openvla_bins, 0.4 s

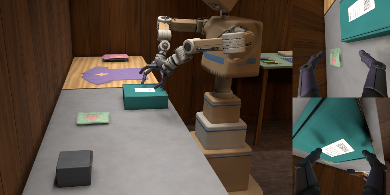R 32 -82 1907, -32 94 -16, 85 21 -48, 108, tips 0 -60 146, 0 65 145. L 14 -94 1670, -70 47 53, 68 67 30, 93, tips 0 56 147, 0 -54 148. Base. Camera 628, 0 -95 -32

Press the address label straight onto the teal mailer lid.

126 105 127 128 128 128 255 128 124 128 128 127 130 128 122 115 128 128 128 255 128 133 128 128 125 128 128 128 128
